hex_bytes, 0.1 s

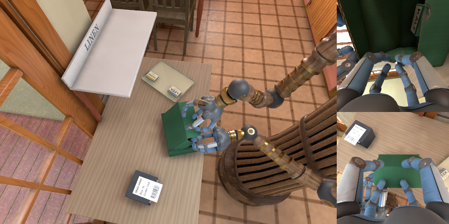R 88 832 395, -61 79 -12, 42 44 80, 74, tips 0 -47 179, 47 0 179, 0 47 179, -47 0 179. L 108 938 320, -98 13 -14, 0 73 69, 24, tips 0 22 179, 21 0 178, 0 -22 179, -22 0 179. Base. Camera 1079, -3 88 48, 100 3 0

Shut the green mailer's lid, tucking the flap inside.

8008008008008008009EA8008008008008008008008008008008008007C77C977C77C81B7FCE05800800800800800800800800800800800800800800800
